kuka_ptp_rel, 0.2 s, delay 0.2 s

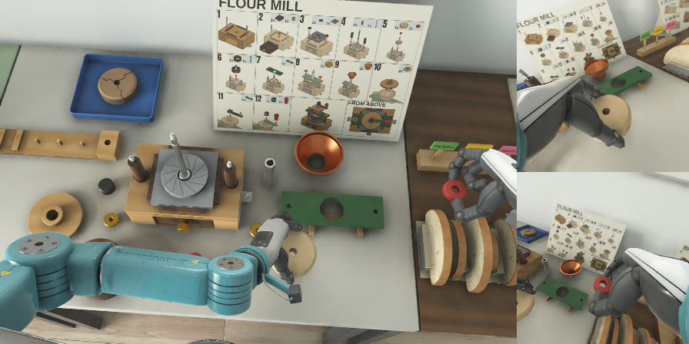R joints 60 99 -65 109 114 -40 10, 409 -414 258, -1 47 -88, 100 -1 -1, 18, tips 17 23 106, 17 68 108, 7 45 65. L joints 47 -3 -90 94 5 -76 104, 346 -184 68, -2 -42 -91, -100 5 0, 85, tips 15 4 125, 24 -98 127, 6 -96 125. Torso joints 408. Base. Camera 119 -123 918, 42 1 -91, 6 -100 2

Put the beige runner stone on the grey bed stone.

R: PTP_REL {A1 0.00, A2 -0.01, A3 -0.02, A4 -0.04, A5 0.04, A6 0.00, A7 -0.06}
R: GRIP(14.7)
L: PTP_REL {A1 3.52, A2 3.41, A3 3.68, A4 6.14, A5 4.94, A6 -3.51, A7 -2.17}
L: GRIP(70.8)
